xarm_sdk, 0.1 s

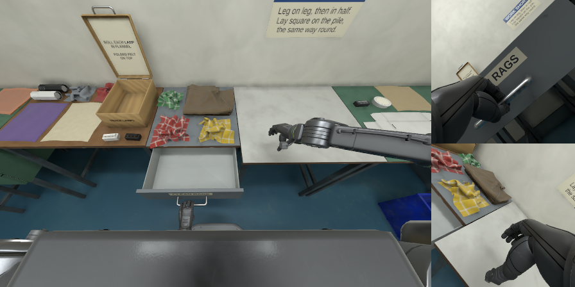R 462 -247 921, 3 1 -100, 98 21 3, 64, tips 12 1 105, 17 77 105, 3 77 105, -11 78 102, -23 76 91. L 265 113 662, 68 0 -74, -74 1 -68, 0, tips 14 -40 102, 18 -47 104, 4 -44 103, -10 -47 102, -23 -53 92. Base. Head 0 56. Camera 124 -1 1407, 56 0 -83, 0 -100 0
right.set_servo_cartesian([462.4, -246.6, 920.6, 178.1, -0.1, 101.9])
right.set_gripper_position(673)
right.move_thumb(12.4, 1.0, 104.6)
right.move_index(17.4, 77.4, 105.1)
right.move_middle(3.3, 77.3, 105.1)
right.move_ring(-10.6, 77.8, 102.4)
right.move_little(-22.7, 75.9, 91.3)
left.set_servo_cartesian([265.2, 113.2, 661.5, -137.4, 0.4, -90.5])
left.set_gripper_position(0)
left.move_thumb(13.5, -39.8, 101.8)
left.move_index(17.5, -46.6, 103.9)
left.move_middle(4.1, -44.3, 103.0)
left.move_ring(-10.2, -47.4, 101.7)
left.move_little(-23.2, -53.0, 91.8)
base.move(0.0, 0.0, 0.0)
head.move(-0.1, 56.0)

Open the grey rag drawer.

right.set_servo_cartesian([461.9, -246.8, 920.9, 178.1, -0.1, 101.9])
right.set_gripper_position(674)
right.move_thumb(12.5, 1.4, 104.3)
right.move_index(17.4, 77.6, 105.1)
right.move_middle(3.4, 77.7, 105.1)
right.move_ring(-10.6, 77.2, 102.3)
right.move_little(-23.4, 78.9, 90.1)
left.set_servo_cartesian([257.8, 112.9, 664.0, -137.9, -0.1, -90.0])
left.move_thumb(19.3, -72.5, 76.8)
left.move_index(16.1, -26.8, 94.0)
left.move_middle(4.2, -38.1, 99.5)
left.move_ring(-10.2, -43.6, 100.1)
left.move_little(-22.9, -48.6, 90.9)
base.move(-0.1, 0.0, 0.0)
head.move(-0.3, 56.0)
